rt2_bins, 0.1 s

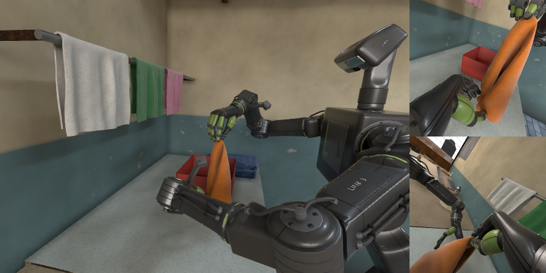R 464 28 337, 22 36 -90, 49 76 43, 0, tips 18 37 125, 22 53 126, 3 47 125, -13 47 121, -28 49 109. L 474 98 141, -57 -53 -63, -68 73 0, 37, tips 15 -21 124, 21 -73 125, 4 -73 125, -12 -73 122, -28 -75 109. Base. Camera 347 701 487, 23 -95 -21, -97 -24 4

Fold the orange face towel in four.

0 128 128 128 128 128 128 255 128 128 128 128 128 128 128 128 128 128 128 128 128 128 128 127 128 128 128 128 128 178 128 126 128 128 130 128 128 130 128 128 130 128 128 130 128 128 128 128
